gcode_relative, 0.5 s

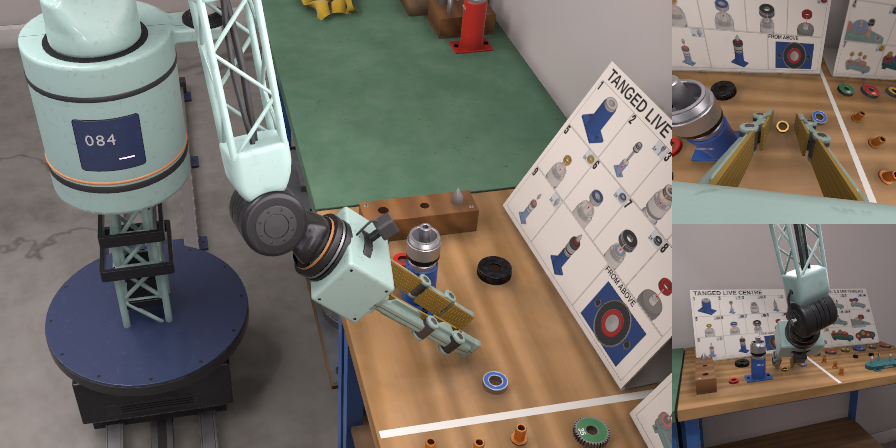R 777 494 34, 11 76 -64, 99 -15 0, 44. Camera 1600 153 940, -76 15 -63, 19 98 0

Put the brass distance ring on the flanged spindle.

G91 G1 X0.5 Y1.3 Z-3.6 A0.5 B0.0 C0.1 S14.8
